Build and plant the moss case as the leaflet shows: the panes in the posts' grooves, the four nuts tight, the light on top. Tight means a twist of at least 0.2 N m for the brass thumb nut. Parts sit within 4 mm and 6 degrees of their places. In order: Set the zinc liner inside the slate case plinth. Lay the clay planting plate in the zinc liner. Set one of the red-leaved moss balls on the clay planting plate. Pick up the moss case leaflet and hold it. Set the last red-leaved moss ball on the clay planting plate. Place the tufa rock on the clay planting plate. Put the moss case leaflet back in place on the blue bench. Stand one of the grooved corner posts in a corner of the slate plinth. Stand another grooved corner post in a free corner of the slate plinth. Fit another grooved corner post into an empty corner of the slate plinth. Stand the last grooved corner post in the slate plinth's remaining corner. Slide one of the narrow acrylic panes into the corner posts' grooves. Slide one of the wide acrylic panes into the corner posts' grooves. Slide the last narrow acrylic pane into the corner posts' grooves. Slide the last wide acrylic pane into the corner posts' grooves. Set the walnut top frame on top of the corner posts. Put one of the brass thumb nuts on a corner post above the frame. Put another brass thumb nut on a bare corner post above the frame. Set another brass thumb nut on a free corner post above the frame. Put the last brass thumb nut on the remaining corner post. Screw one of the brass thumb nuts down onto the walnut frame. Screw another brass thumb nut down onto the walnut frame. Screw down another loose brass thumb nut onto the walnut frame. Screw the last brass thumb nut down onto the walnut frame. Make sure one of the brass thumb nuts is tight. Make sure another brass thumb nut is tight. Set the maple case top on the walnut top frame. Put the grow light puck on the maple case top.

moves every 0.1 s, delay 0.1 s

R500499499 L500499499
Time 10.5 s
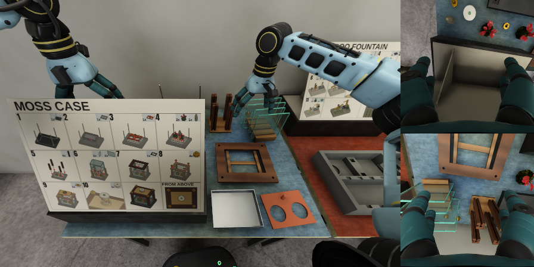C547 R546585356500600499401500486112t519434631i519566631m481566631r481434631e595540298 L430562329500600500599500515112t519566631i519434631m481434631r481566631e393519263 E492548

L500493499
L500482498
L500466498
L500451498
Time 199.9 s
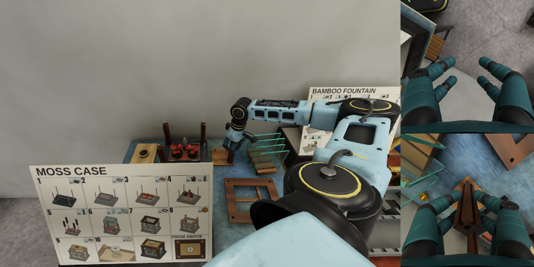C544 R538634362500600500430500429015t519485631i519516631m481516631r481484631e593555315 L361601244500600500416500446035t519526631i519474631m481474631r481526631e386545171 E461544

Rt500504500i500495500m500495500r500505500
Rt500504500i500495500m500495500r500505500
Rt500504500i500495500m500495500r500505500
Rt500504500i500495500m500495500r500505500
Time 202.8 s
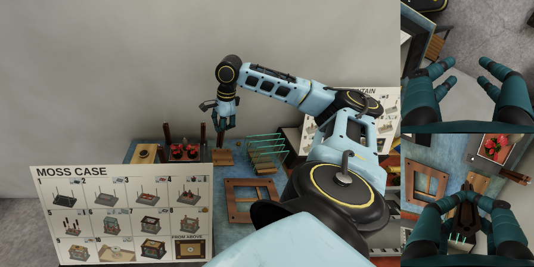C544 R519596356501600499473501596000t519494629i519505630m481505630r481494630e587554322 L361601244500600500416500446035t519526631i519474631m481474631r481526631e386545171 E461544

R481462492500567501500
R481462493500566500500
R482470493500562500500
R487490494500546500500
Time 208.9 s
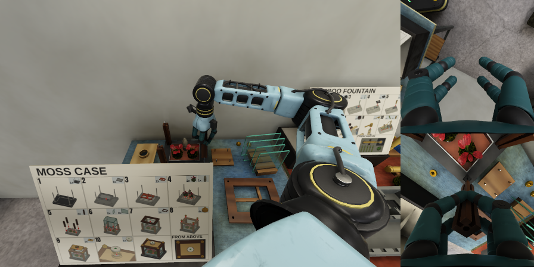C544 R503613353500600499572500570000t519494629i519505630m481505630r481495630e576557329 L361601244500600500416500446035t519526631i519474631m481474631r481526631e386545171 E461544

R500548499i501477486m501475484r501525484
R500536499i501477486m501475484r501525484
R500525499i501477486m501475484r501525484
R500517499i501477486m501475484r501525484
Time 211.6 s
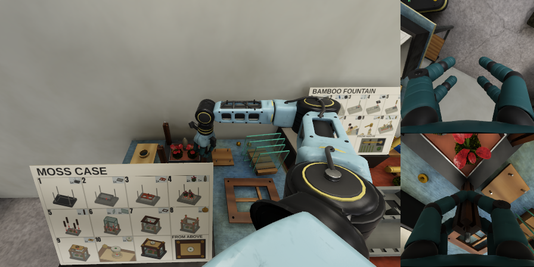C544 R504630353499600500572501570000t519495629i519505630m481505630r481495630e576562329 L361601244500600500416500446035t519526631i519474631m481474631r481526631e387545171 E461544

Ri502477486m502475484r502525484
Ri502477486m502475484r502525484
Ri502477486m502475484r502524484
Ri502477486m502475484r502524484
R501504500i502477486m502475484r502524484
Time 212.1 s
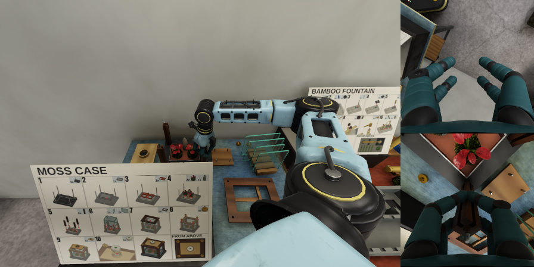C544 R503631354499600500572501570000t519495629i519505630m481505630r481495629e575562330 L361601244500600500416500446035t519526631i519474631m481474631r481526631e386545172 E461544

R503500501i502477486m502475484r502524485
R504499502i502477486m502475484r502524485
R504499502t498513493i502477486m502475484r502524485
R502499500i502477486m502475484r502525484
R499500497i502478486m502476484r502525484
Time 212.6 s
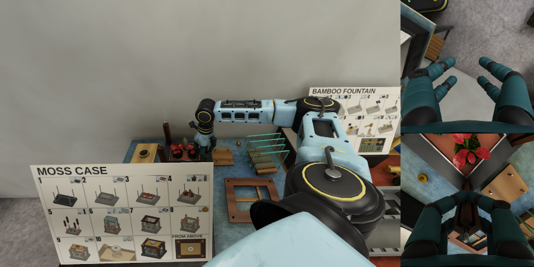C544 R504630354499600500572501570000t519494629i519504630m481505630r481494630e576562329 L361601244500600500416500446035t519526631i519474631m481474631r481526631e387545172 E461544

R498500496i502478486m502476484r502525484
R498500496i502477486m502475484r502525484
R499500498i502477486m502475484r502525484
R502500501i502477486m502475484r502525484
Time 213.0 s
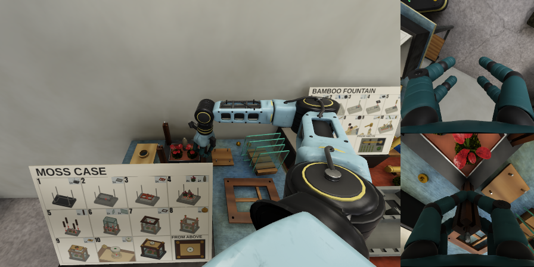C544 R503630353499600500572501570000t519494629i519505630m481505630r481495630e575562329 L361601244500600500416500446035t519526631i519474631m481474631r481526631e386545171 E461544

R504501502i502477486m502475484r502525484
Ri502477486m502475484r502525484
R502503501i502477486m502475484r502525484
R501505499i502477486m502475484r502525484
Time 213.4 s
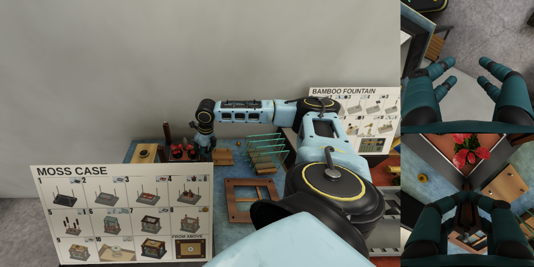C544 R504630354499600500572501570000t519494629i519505630m481505630r481495630e576562329 L361601244500600500416500446035t519526631i519474631m481474631r481526631e387545172 E461544

R500506499i502477486m502475484r502525484
R500506499i502477486m502475484r502525484
R500506499i502477486m502475484r502525484
Ri502477486m502475484r502525484
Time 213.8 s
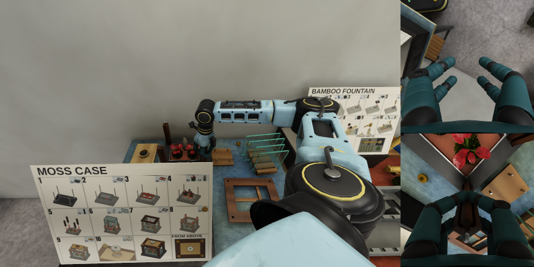C544 R504631354499600500572501570000t519494629i519505630m481505630r481495629e575562329 L361601244500600500416500446035t519526631i519474631m481474631r481526631e386545172 E461544

Ri502477486m502475484r502524484
Ri502477486m502475484r502524484
Ri502477486m502475484r502524485
R503502498i502477486m502475484r502524485
R504499497500499500500i502477486m501475484r502524485
R504499497i502477486m501475484r501524485
Ri502477486m501475484r501524485
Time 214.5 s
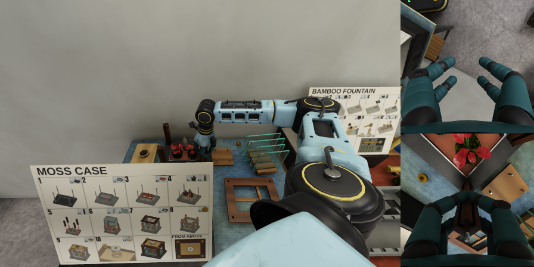C544 R504630353499600500572501570000t519494629i519505630m481505630r481495629e576562329 L361601244500600500416500446035t519526631i519474631m481474631r481526631e387545172 E461544

R501499500500501500500i502477486m501475484r501525484
R498499502500502500500i502477486m501475484r501525484
R497499503500503500500i502477486m501475484r501525484
R498499503500501500500i502477486m501475484r501525484
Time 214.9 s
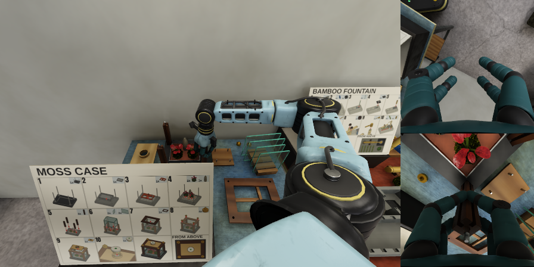C544 R504630353499600500572501569000t519494629i519505630m481505630r481495629e576562329 L361601244500600500416500446035t519526631i519474631m481474631r481526631e387545171 E461544

R501500499500499500500i501477486m501475484r501525484
R504500497500497500500t499514493i501478486m501475484r501525484
R505500496i501478486m501475484r501525484
R504501497i501477486m501475484r501525484
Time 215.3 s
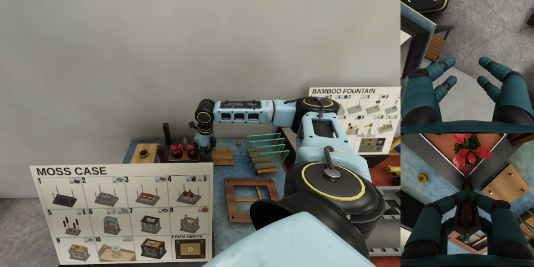C544 R504631353499600500572501570000t519494629i519505630m481505630r481495629e576562329 L361601244500600500416500446035t519526631i519474631m481474631r481526631e387545171 E461544

R502503499500500500500i501477486m501475484r501525484
R500505500500501500500i501477486m501476484r501525484
R500505500i501477486m501476484r501525484
R500503500500501500500i501477486m501475484r501525484
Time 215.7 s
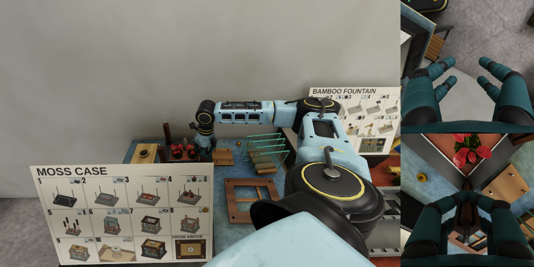C544 R504631353499600500571501570000t519494629i519504630m481505630r481495629e576562329 L361601244500600500416500446035t519526631i519474631m481474631r481526631e387545171 E461544

Ri501477486m501475484r501525484
Ri501478486m501475484r501525484
R501501500i501478486m501475484r501525484
Ri502477486m501475484r501525484
Rt499507497i501488494m501487493r501513493
Rt500501500i500501500m500501500r500501500
Rt500498500i500502500m500502500r500498500
Rt500496500i500504500m500504500r500496500
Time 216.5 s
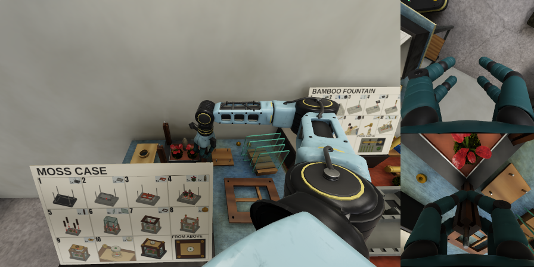C544 R504632354499600500572501570000t519493630i519506630m481507630r481494630e576563329 L361601244500600500416500446035t519526631i519474631m481474631r481526631e387545172 E461544

Rt500493500i500507500m500506500r500493500
Rt499492501i500509501m500508501r500492501
Rt499495501m500506501
Ri500503501r500497501
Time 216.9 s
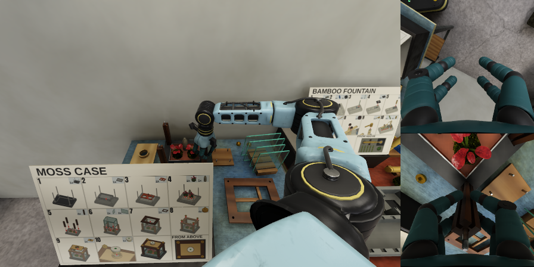C544 R504632353499600500572501570012t519485630i519514631m481513630r481486630e576563329 L361601244500600500416500446035t519526631i519474631m481474631r481526631e387545171 E461544

R501493499i500501500
R501482499
R501468499
R501456499e503487500
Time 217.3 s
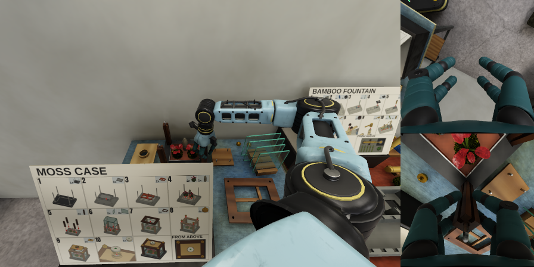C544 R504629353499600500572501570015t518484631i519515631m481515631r481485631e576562329 L361601244500600500416500446035t519526631i519474631m481474631r481526631e387545171 E461544

R500452499
R500456499
R501468499
hold
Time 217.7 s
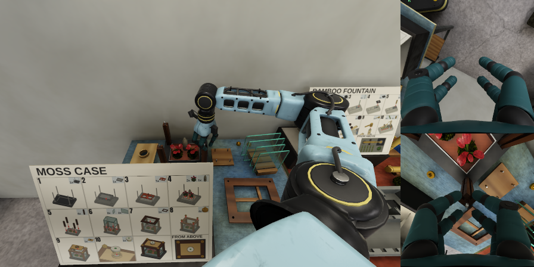C544 R504615353499600500572501570015t518484631i519516631m481515631r481484631e577558328 L361601244500600500416500446035t519526631i519474631m481474631r481526631e387545171 E461544

R501492499
hold
hold
hold
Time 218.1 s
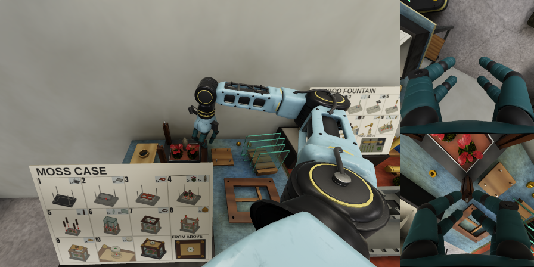C544 R504611353499600500572501570015t518484631i519516631m481515631r481484631e577557328 L361601244500600500416500446035t519526631i519474631m481474631r481526631e387545171 E461544

R506490500500498500500t500501500
R514482500500496500500t500504499i500493498m500493498r500508498
R532481502500489500500t500503500i500498500m500498500r500502500
R550487502500482500500t500506498i500490496m500490496r500510496
R565493504500476499500t500499501i500501501m500501501r500499501
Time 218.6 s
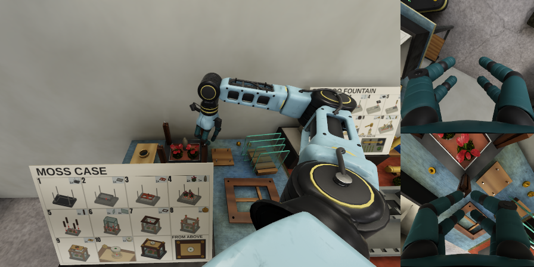C544 R508607353499600500569501573009t518487630i519512630m481512630r481488630e580556326 L361601244500600500416500446035t519526631i519474631m481474631r481526631e387545171 E461544

R573495504500474499500t500504498i500492497m500492497r500509497
R576494504500472499500t500498501i500504502m500504502r500496502
R577492504500472499500
R577490504500472499500
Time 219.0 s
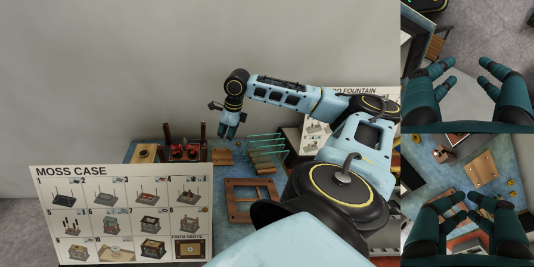C544 R529605355499600500546500589002t518490629i519508629m481508629r481493629e594553314 L361601244500600500416500446035t519526631i519474631m481474631r481526631e386545171 E461544

R577489504500472499500e528496454
R578488504500472499500
R576491504500472499500
R568503503500475499500
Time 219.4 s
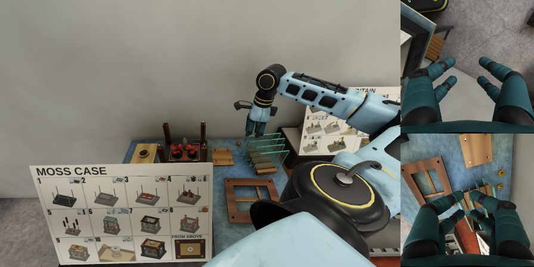C544 R554602357499600500516500599009t518487631i519513631m481513631r481488631e604551298 L361601244500600500416500446035t519526631i519474631m481474631r481526631e386545171 E461544

R557516503500479499500
R538526502500486499500
R520528501
R508521499
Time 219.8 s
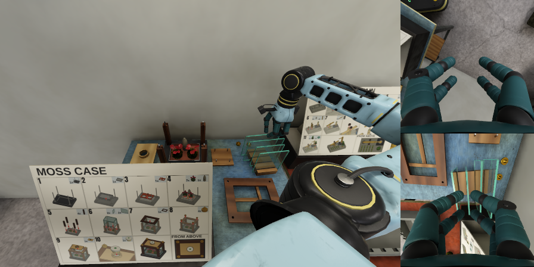C544 R573605358499600500491500600009t518487631i519513631m481513631r481488631e608550290 L361601244500600500416500446035t519526631i519474631m481474631r481526631e386545172 E461544

hold
hold
hold
R500499499
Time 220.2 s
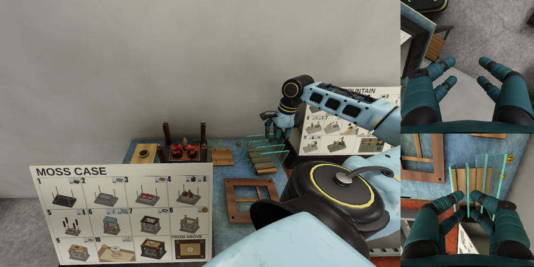C544 R576611358500600500489500599009t518487631i519513631m481513631r481487631e608550289 L361601244500600500416500446035t519526631i519474631m481474631r481526631e386545171 E461544

hold
hold
hold
R499499499
hold
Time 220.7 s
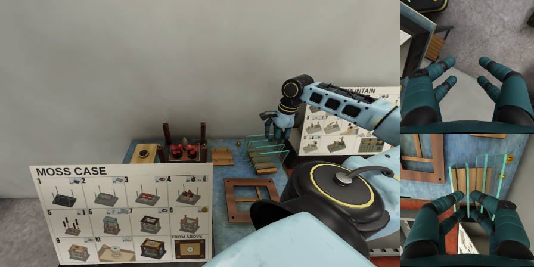C544 R575611358500600500489500599009t518487631i519513631m481513631r481487631e608550289 L361601244500600500416500446035t519526631i519474631m481474631r481526631e386545172 E461544

hold
hold
hold
R501507499
R501513500500499500500
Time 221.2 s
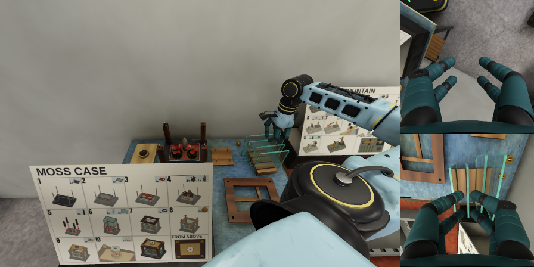C544 R575610358500600500489500599009t518487631i519513631m481513631r481487631e608550289 L361601244500600500416500446035t519526631i519474631m481474631r481526631e386545172 E461544

R501517500
R501518500
R501517500
R500517500e499505504
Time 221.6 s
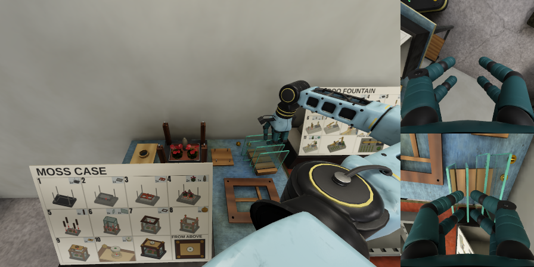C544 R575616359500600500488500599009t518487631i519513631m481513631r481487631e608550290 L361601244500600500416500446035t519526631i519474631m481474631r481526631e386545172 E461544

R500516499
R500516499
R501516499
R500516499
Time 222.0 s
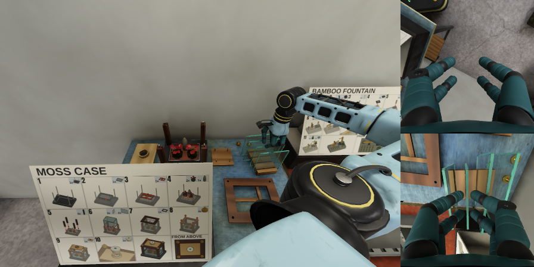C544 R575622359500600500488500599009t518487631i519513631m481513631r481487631e607551291 L361601244500600500416500446035t519526631i519474631m481474631r481526631e386545172 E461544

R500516499
R500515499
R500511499
hold
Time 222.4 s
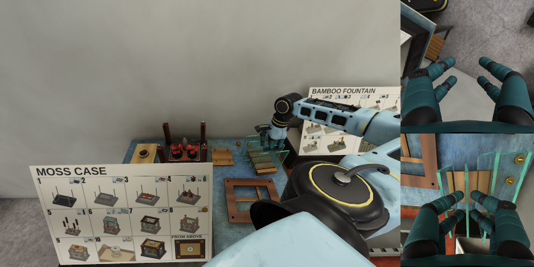C544 R575627359500600500488500599009t518487631i519513631m481513631r481487631e607551292 L361601244500600500416500446035t519526631i519474631m481474631r481526631e386545172 E461544

hold
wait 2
Rt500504500i500495500m500496500r500505500
hold
Rt500504500m500495500r500505500
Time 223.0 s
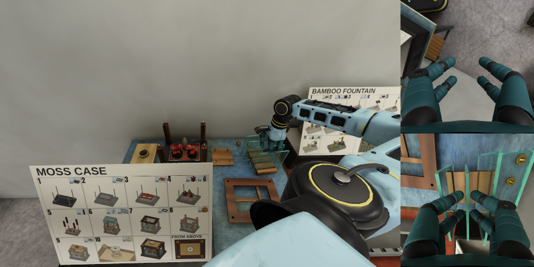C544 R575628359500600500488500599008t518488631i519512631m481512631r481488631e607551292 L361601244500600500416500446035t519526631i519474631m481474631r481526631e386545172 E461544

Rt500504500i500495500m500495500r500505500
Rt501500500i500498499m500499499r500502499
Rt500509495i500485492m500485492r500516491
R501500499500499500500t500518489i500472482m500472482r500528481
Rt500523485i500465474m500465474r500535473
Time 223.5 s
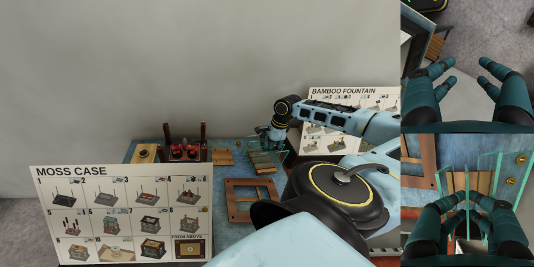C544 R575628359500600500488500599000t519492630i519507631m481508630r481493631e607551292 L361601244500600500416500446035t519526631i519474631m481474631r481526631e386545172 E461544

Rt500522487i500466475m500466476r500534475
hold
Rt500521488
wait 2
R500487499
R500474499
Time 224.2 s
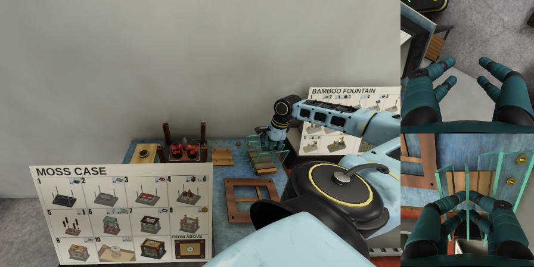C544 R575628359500600500487500599000t519494629i519507630m481507630r481494630e607551292 L361601244500600500416500446035t519526631i519474631m481474631r481526631e386545171 E461544

R500459499
R500449499
R500438499e502500494
R500431499e501500497
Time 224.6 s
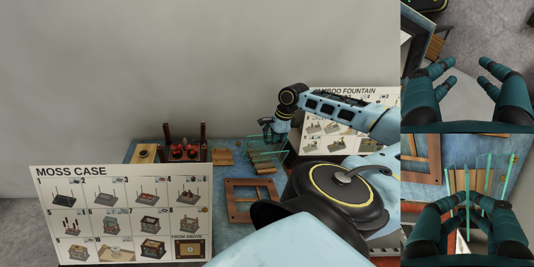C544 R575615359500600500487500599000t519493629i519507630m481507630r481494630e608550290 L361601244500600500416500446035t519526631i519474631m481474631r481526631e386545172 E461544

R496426499500496500500e498501506
R489426499500488499500e496500512
R473434500500473500500e491501525
R458446501500458500500e486502535
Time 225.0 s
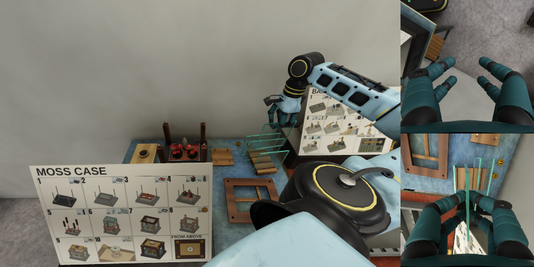C544 R573592359500600501480499598000t519493629i519507630m481507630r481494630e607550290 L361601244500600500416500446035t519526631i519474631m481474631r481526631e386545172 E461544

R445463503501446500500
R438478504501439500500
R433489504501436501500
R430494504501438501500
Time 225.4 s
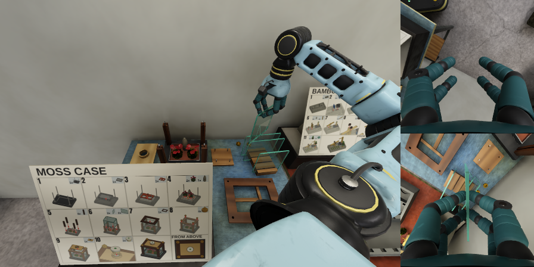C544 R556580360499600501429499570000t519493629i519507630m481507630r481494630e603551302 L361601244500600500416500446035t519526631i519474631m481474631r481526631e386545172 E461544

R427496504500444501500
R425495504500453501500
R423494504500464501500
R423492504500475502500
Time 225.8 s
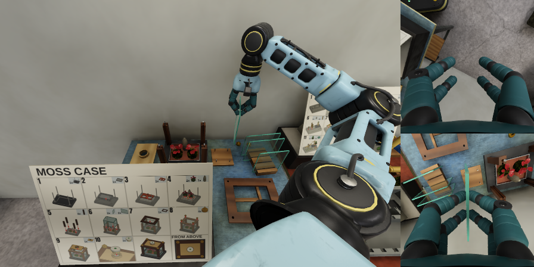C544 R532578362498600500401498516000t519493629i519507630m481507630r481494630e592552317 L361601244500600500416500446035t519526631i519474631m481474631r481526631e386545171 E461544

R424490504501485501500e442499539
R424489504501493501500e439497534
R424488503e437489528
R424489504e435481522
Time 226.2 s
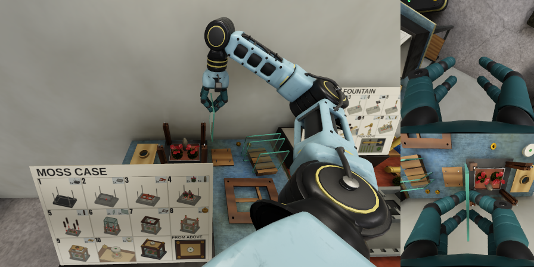C544 R507576364497600500400497498000t519493629i519507630m481507630r481494630e574552330 L361601244500600500416500446035t519526631i519474631m481474631r481526631e387545171 E461544

R424488504e436477515
R425488504501501501500e434473509
R425487505e430474503
R426489505e427478497
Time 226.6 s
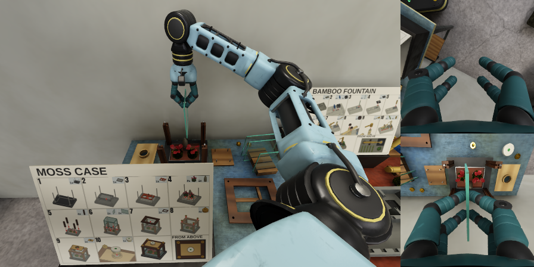C544 R482572365497600499400497497000t519493629i519507630m481507630r481494630e553545336 L361601244500600500416500446035t519526631i519474631m481474631r481526631e387545171 E461544

R431498505
R438509504
R458521503
R477526502
